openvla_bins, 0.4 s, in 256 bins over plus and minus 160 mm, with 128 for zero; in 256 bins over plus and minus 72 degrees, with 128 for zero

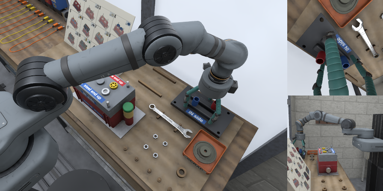R 240 55 775, -2 58 81, -66 60 -45, 120. Base. Camera 1560, 2 -59 -81

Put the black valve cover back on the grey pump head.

128 130 130 128 128 128 238 128 128 128
